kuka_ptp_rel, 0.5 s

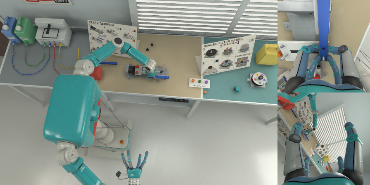R joints 40 42 9 97 128 -89 28, 420 -233 532, -10 99 -7, 92 12 36, 126, tips 0 -73 123, 72 0 123, 0 72 123, -72 0 123. L joints 37 62 -55 84 -109 71 -17, 448 434 65, 1 1 -100, 72 -70 0, 25, tips 0 19 122, 19 0 122, 0 -19 122, -20 0 122. Torso joints 619. Base. Camera 528 -316 1814, -9 32 -94, 99 10 -6

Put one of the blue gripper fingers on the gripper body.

R: PTP_REL {A1 0.05, A2 -0.02, A3 -0.04, A4 -0.06, A5 -0.03, A6 0.00, A7 -0.01}
L: PTP_REL {A1 -0.05, A2 0.03, A3 -0.01, A4 -0.08, A5 0.04, A6 -0.07, A7 -0.11}
L: GRIP(29.2)
L: SET_thumb({thumb_x 0.0, thumb_y 26.3, thumb_z 14.7})
L: SET_index({index_x 35.9, index_y 3.0, index_z 24.1})
L: SET_middle({middle_x 2.0, middle_y -33.9, middle_z 21.2})
L: SET_ring({ring_x -34.0, ring_y 3.0, ring_z 21.2})
